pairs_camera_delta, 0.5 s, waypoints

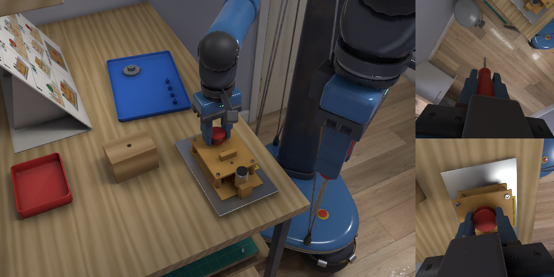R 20 -9 909, 0 70 71, 89 -32 32, 38. L 153 23 482, -4 74 67, 57 -54 62, 27. Base. Camera 723, 0 -70 -72

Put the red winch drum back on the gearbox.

R: position x=-1 y=-5 z=-5 rotation rx=+0.2 ry=-0.1 rz=+0.1 grip=-38 | L: position x=-2 y=+1 z=-1 rotation rx=+0.1 ry=+0.1 rz=-0.1 grip=-26 | base forward=+0 left=+0 turn_left=+0.0
